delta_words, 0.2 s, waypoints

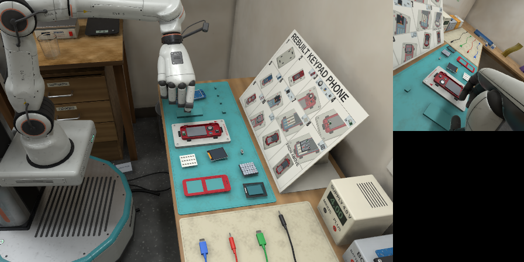R -25 645 800, 1 100 0, 20 0 -98, 24, tips 24 35 155, 24 98 156, 9 62 105, -14 57 94, -30 56 84. Base. Camera 704, 2 69 72, 100 -2 0

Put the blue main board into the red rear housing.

R right 0 tipaway 1 tipleft 1 close 1t500500500i500500500m500500500r500500500l500500500 B500500500
